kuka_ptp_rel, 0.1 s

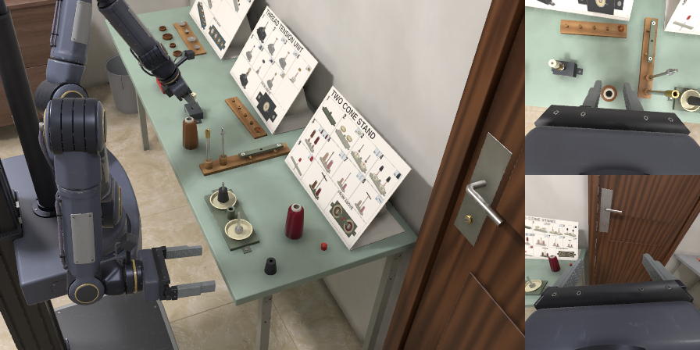R joints 105 4 0 140 83 90 2, 228 -445 359, 99 -13 -12, -10 -97 24, 110. L joints 21 24 -3 123 54 -5 98, 454 338 184, 50 2 -87, 4 -100 0, 40. Torso joints 574. Base. Camera 15 -1174 1302, 31 67 -67, 92 -39 4

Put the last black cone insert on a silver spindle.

R: PTP_REL {A1 -1.23, A2 0.61, A3 0.71, A4 -0.75, A5 -0.90, A6 -2.32, A7 1.57}
